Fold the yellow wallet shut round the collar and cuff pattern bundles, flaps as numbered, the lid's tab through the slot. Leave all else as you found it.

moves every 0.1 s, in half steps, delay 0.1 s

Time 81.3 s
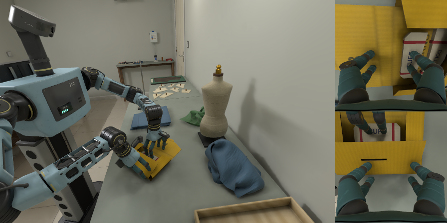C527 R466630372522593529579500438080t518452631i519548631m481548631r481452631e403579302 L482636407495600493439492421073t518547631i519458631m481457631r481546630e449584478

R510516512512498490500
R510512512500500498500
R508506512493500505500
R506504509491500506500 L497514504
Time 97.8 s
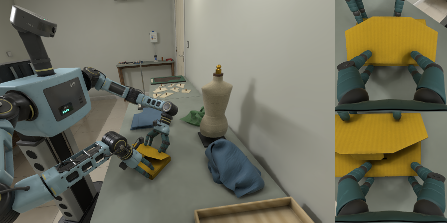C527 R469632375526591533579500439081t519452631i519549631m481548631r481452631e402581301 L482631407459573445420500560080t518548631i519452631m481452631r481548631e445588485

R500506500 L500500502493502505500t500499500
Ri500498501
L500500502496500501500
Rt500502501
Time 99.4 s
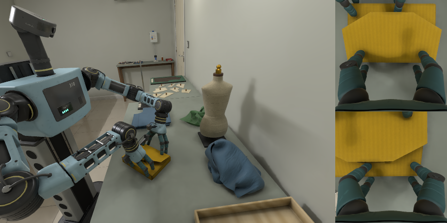C527 R470631376511598515579500439080t518452631i519548631m481548631r481452631e412580308 L482631407474590464420501560110t519564631i519438632m481441633r481558633e447583485

R510496514472500519500 Lr500491502
R508498514484500511500t501502501 Lt500496500i500507501m500501500r500501500
R506500511493502505500 Lt500498500i500503501m500494499r500506499
R505500507498502502500 L496508499t500500499i500499500m500491498r500509498
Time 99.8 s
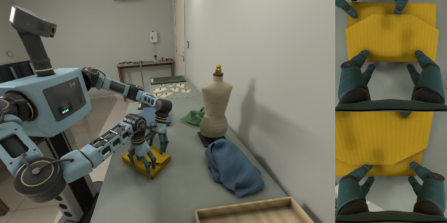C527 R471630377500600500580500440078t517453631i519547631m481548631r481452631e421578318 L482630407474590465420501560097t519558633i519445633m481453635r481548635e448583485

Rt502501500i500501500 L496510497t500502499i500498499m500491498r500508498
R498500498 L494510497i500497499m500493498r500507498
R495500495t503500500 L494510497t500503500i500497499m500494499r500506499
Rt502500500 L494510497t500502500i500496499
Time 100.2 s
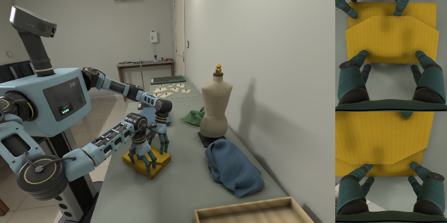C527 R471630377500600500580500440078t518453632i519547631m481548631r481452631e422578319 L482631407474590464420501560100t519559632i519443632m481444633r481556633e447583486

Lm500497499r500503499
Rt501500499 Lm500498499r500502499
Rt500500499 Lt500501499
Li500497500
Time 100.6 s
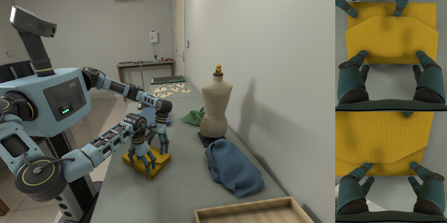C527 R470630377500600500580500439078t520453631i519547631m481548631r481452631e422578318 L482631407474590464420501560102t519560632i519442632m481440632r481560632e447583485

Rt500499500 Lt500502500m500499500r500501500
Rt500499500
Ri500501500 Li500497499
Rt500499500
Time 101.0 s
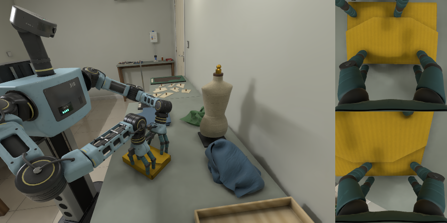C527 R470630377500600500579500439079t519453631i519548631m481548631r481452631e422578318 L482631407474590464420501560105t519562632i519441632m481439632r481561632e447583485

Rt499499500 Lt500499500i500499500
Lt499498500i500501501m500502501r500498501
hold
Li500501500m500501500r500499500
Lt500499500i500500499
hold
Lt500500501m500499500r500501500
L498504500
L498506500i500499501m500499500
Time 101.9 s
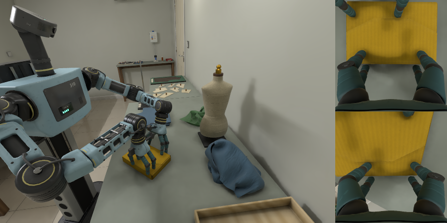C527 R470630377500600500579500439080t518452631i519548631m481548631r481452631e422578318 L482631407474590465420500560106t519562631i519439631m481440632r481560632e447583485

L496508499
L496508499t500499500i500501501m500501500r500499500
Lt500495501i500506502m500507502r500493502
Lt500492501i500511502m500511502r500489502
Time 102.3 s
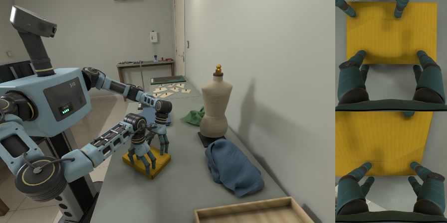C527 R470630377500600500579500439080t518452631i519548631m481548631r481452631e422578318 L482631407474590465420500560107t519562632i519439632m481439632r481561632e447583485

Lt500493501i500510502m500508502r500492502
Lt499495501i500507501m500502500r500498500
Lt499498500i500504501m500497499r500503499
Lt499500501i500502501m500494499r500506499
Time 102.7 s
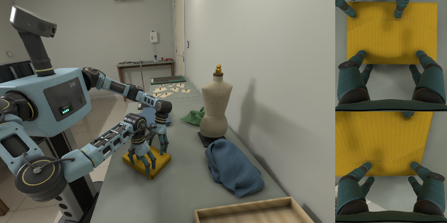C527 R470630377500600500579500439080t518452631i519548631m481548631r481452631e422578318 L482631407474590464420500560104t519560632i519440632m481447634r481553634e447583485

Ri500499500 L498506500i500501501m500494499r500506499
L498502502t499501500m500495499r500505499
L498500502495502503500i500499500
L499500504488502510500m500498499r500502499
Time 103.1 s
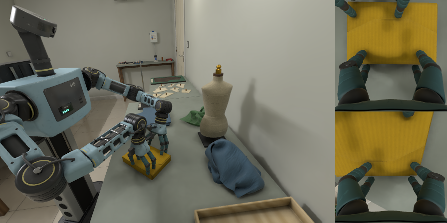C527 R470630377500600500579500439080t518452631i519548631m481548631r481452631e422578318 L482631407474590464420500560105t519561632i519440632m481441633r481559633e447583485

L499498504486502510500m500498499r500502499
L499498504491500506500
Lt500502499i500497499m500497499r500503499
hold
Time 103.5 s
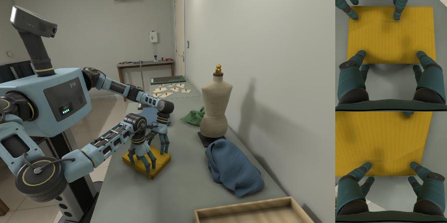C527 R471630377500600500579500439080t518452631i519548631m481548631r481452631e422578318 L482631407469586459420501560106t518561632i519439632m481439632r481561632e447584486

Li500498499
hold
Ri500501500
R496486497 L500488502503500496500
R491462492 L503466507509500494500
R477432481 L509438516517500487500
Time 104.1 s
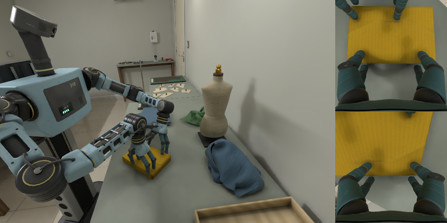C527 R470629377500600500579500439080t518452631i519548631m481548631r481452631e422578318 L482631407470586459420500560110t518563631i519437631m481437631r481563631e447584486

R453412469 L519412528524500482500
R429408454 L530402544528500479500
R411416444e457452427 L540406556530500479500
R407432444e449450425 L544420559530500479500
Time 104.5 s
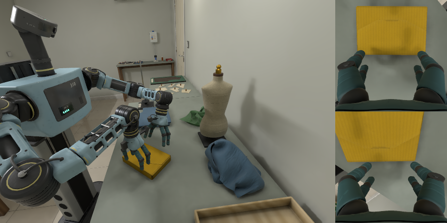C527 R464617372501600500579500439080t518452631i519548631m481548631r481452631e419574312 L486619412478593470420501560110t518563631i519437631m481437631r481563631e450578488

R416448451 L541436555526500481500
R435466465 L531454542521500486500
R463480481 L518474526
R483492493
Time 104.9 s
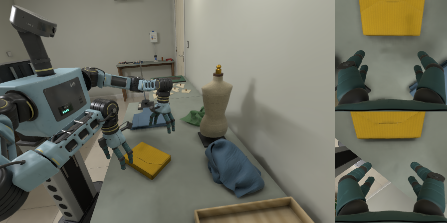C527 R450607364501600500579499439081t518452631i519548631m481548631r481452631e410567300 L493607421489598484420501560110t518563631i519437631m481437631r481563631e453569489

L502498502502500498500
hold
hold
hold
